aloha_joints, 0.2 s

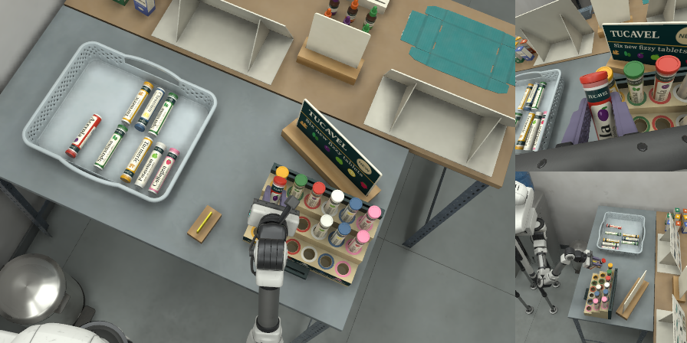R joints 86 62 -42 118 -109 88 15, 693 -292 1137, 82 6 -57, -2 -99 -13, 28. Torso joints 645. Base. Camera 193 -250 2494, 37 1 -93, 20 -98 7
[1.497, 1.080, -0.731, 2.066, -1.901, 1.542, 0.269, 0.25, 0.645, 0.000, 0.000, 0.000]

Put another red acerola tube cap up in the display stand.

[1.594, 0.985, -0.748, 2.130, -2.033, 1.467, 0.202, 0.00, 0.645, 0.000, 0.000, 0.000]
